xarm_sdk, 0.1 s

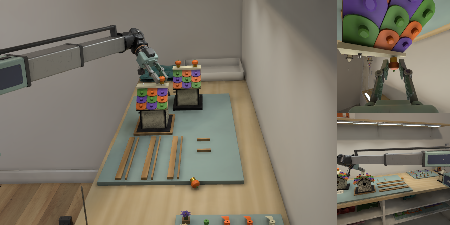R 724 -552 217, -63 -52 -58, 64 -77 -1, 26. Base. Camera -976 -720 730, 93 8 -36, 6 -100 -5
arm.set_servo_cartesian([724.2, -551.6, 216.6, -179.4, 54.5, 40.3])
arm.set_gripper_position(229)
base.move(0.0, 0.0, 0.0)

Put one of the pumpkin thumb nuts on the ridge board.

arm.set_servo_cartesian([724.2, -551.6, 217.6, -179.4, 54.7, 40.2])
arm.set_gripper_position(337)
